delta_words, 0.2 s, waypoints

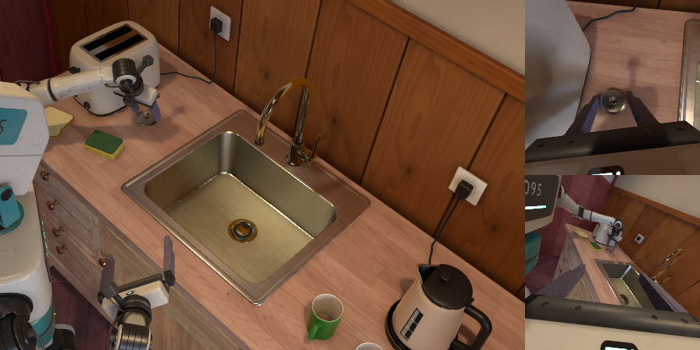R -140 1231 856, -8 24 97, 91 -38 17, 128. L -203 1412 1505, 17 91 38, 91 0 -40, 66. Camera 2351, 8 74 67, 99 -11 0

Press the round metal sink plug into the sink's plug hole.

R right 0 L down 1 tipaway 0 close 40
